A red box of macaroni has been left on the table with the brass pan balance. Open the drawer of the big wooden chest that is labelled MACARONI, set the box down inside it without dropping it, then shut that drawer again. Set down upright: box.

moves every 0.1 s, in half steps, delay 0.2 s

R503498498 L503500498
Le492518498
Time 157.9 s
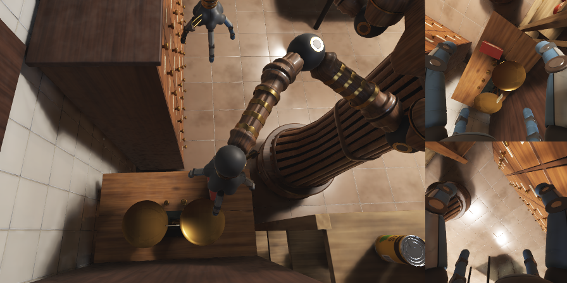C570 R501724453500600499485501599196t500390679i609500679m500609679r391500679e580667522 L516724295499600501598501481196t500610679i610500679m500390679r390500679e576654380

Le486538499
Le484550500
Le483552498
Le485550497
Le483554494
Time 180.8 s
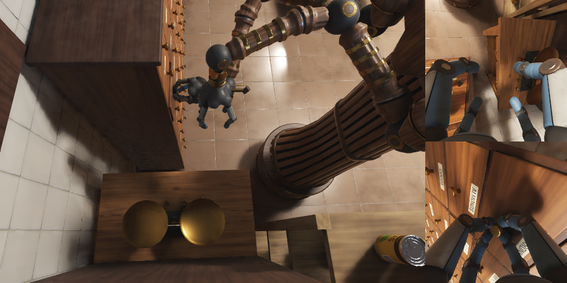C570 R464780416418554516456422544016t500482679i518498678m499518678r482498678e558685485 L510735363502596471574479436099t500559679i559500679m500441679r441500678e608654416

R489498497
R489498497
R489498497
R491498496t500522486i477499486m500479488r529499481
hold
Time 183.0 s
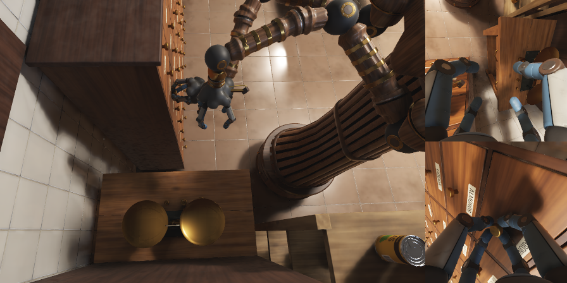C570 R463780415418554515456422544022t500479679i520498677m498520677r478499679e557686485 L510735363502596471574479436099t500559679i559500679m500441679r441500678e608654416

R545474491t500483500i521501501m502525500r482501500
R560468492t500482500i519501501r481501501
R573470491t500482501i517501501m500517501r482500501
R583478493t500482500i516500500m500515501r482500501
R581486498t500486500i514500500m500512501r485500500
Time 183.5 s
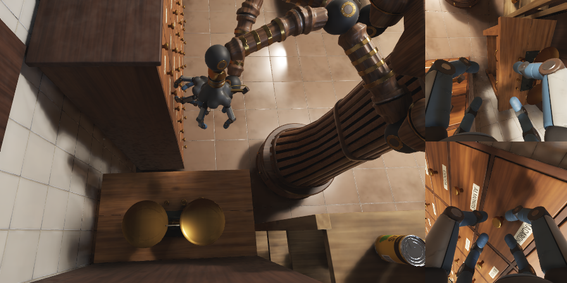C570 R473775414417554515456422544069t500457679i544500679m500545678r458500679e559680488 L510735363502596471574479436099t500559679i559500679m500441679r441500678e608654416

R572492499i509500500r491500500
R555496499
R536496498
R518498499
R508500498
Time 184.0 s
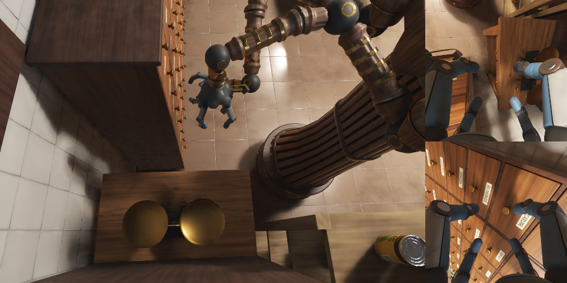C570 R492772414417554515456422544099t500441679i559500679m500559679r441500679e560678491 L510735363502596471574479436099t500559679i559500679m500441679r441500678e608654416

hold
hold
hold
hold
hold
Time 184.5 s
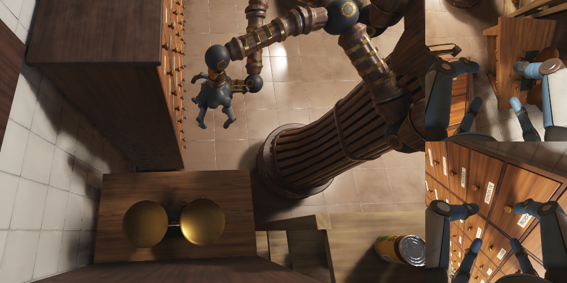C570 R493772414417554515456422544099t500441679i559500679m500559679r441500679e560678490 L510735363502596471574479436099t500559679i559500679m500441679r441500678e608654416

hold
hold
hold
hold
hold
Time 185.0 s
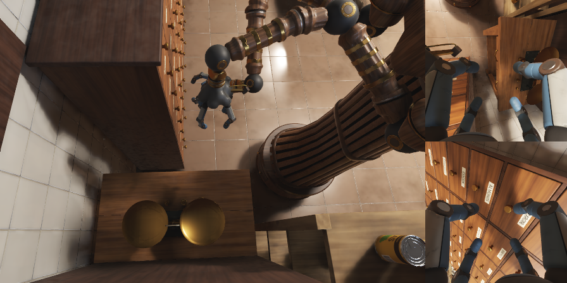C570 R493772414417554515456422544099t500441679i559500679m500559679r441500679e560678490 L510735363502596471574479436099t500559679i559500679m500441679r441500678e608654416

done
